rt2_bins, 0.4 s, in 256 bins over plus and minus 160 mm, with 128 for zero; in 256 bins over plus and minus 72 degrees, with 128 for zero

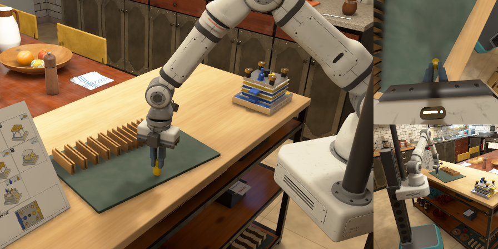R 329 481 56, 1 0 -100, -68 -73 -1, 11. Base. Camera -692 854 775, 80 -36 -48, -38 -92 5

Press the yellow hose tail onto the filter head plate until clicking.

0 155 87 162 123 131 128 255 128 128 128
